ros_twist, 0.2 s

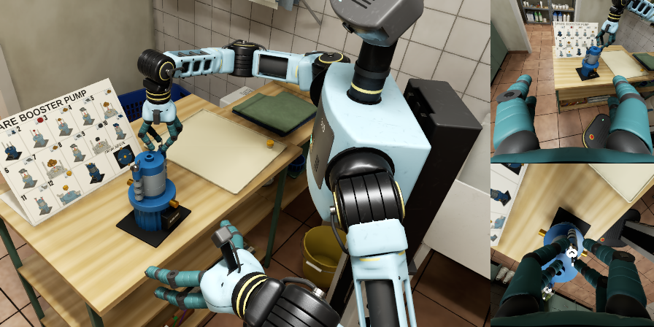R 501 -154 1032, 0 -1 -100, -100 -5 0, 17, tips 20 -10 131, 19 23 131, -19 10 131, -19 -23 131. L 339 335 1182, 59 -68 -43, -73 -68 8, 112, tips 19 66 131, 19 -66 131, -19 -66 131, -19 66 131. Base. Camera 287 711 1670, -1 -78 -62, -100 -4 8

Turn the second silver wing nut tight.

right_twist: {linear: {x: -0.001, y: 0.001, z: 0.009}, angular: {x: 0.00, y: 0.00, z: -0.06}}
right_gripper: {position: 0.013}
right_thumb: {thumb_x: -0.007, thumb_y: 0.021, thumb_z: -0.002}
right_index: {index_x: 0.000, index_y: 0.000, index_z: 0.000}
right_middle: {middle_x: 0.000, middle_y: -0.006, middle_z: 0.004}
right_ring: {ring_x: 0.000, ring_y: 0.000, ring_z: 0.000}
left_twist: {linear: {x: 0.000, y: 0.000, z: 0.000}, angular: {x: 0.00, y: 0.00, z: 0.00}}
left_gripper: {position: 0.112}
left_thumb: {thumb_x: 0.000, thumb_y: 0.000, thumb_z: 0.000}
left_index: {index_x: 0.000, index_y: 0.000, index_z: 0.000}
left_middle: {middle_x: 0.000, middle_y: 0.000, middle_z: 0.000}
left_ring: {ring_x: 0.000, ring_y: 0.000, ring_z: 0.000}
cmd_vel: {linear: {x: 0.000, y: 0.000}, angular: {z: 0.00}}
